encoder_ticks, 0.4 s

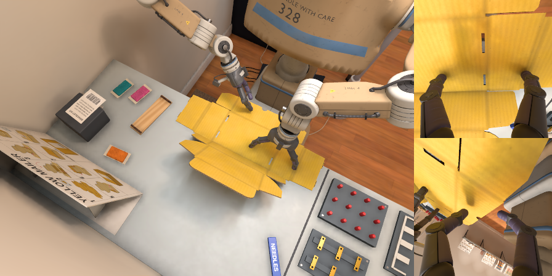R joints 78 41 -123 132 -16 -28 -61, 245 -71 13, 11 65 -75, -84 -35 -42, 55, tips 0 -36 146, 0 35 146. L joints 97 2 -118 92 -63 -3 91, 395 92 13, 14 0 -99, -3 100 0, 126, tips 0 80 143, 0 -78 144. Torso joints 524. Base. Camera 784 57 873, -35 -20 -91, -51 86 1
2938,2516,652,3546,1870,1731,1359,55,0,-36,146,0,35,146,3151,2075,710,3093,1337,2014,3081,126,0,80,143,0,-78,144,524,0,0,2048

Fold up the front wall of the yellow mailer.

2965,2499,675,3477,1840,1805,1395,56,0,-37,146,0,36,147,3139,2072,702,3085,1344,2005,3077,126,0,75,146,0,-77,145,524,0,0,2048
